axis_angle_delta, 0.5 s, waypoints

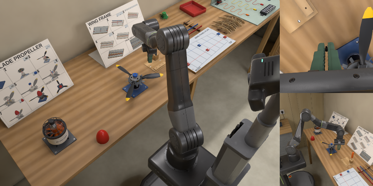R 537 -260 130, 0 -1 -100, -87 49 -1, 5. Base. Camera -211 548 1068, 48 -47 -75, -70 -72 0

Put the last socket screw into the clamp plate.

position: -0.6 9.5 2.2; rotation: 0.01 0.00 1.00 41.5; gripper: 0.0
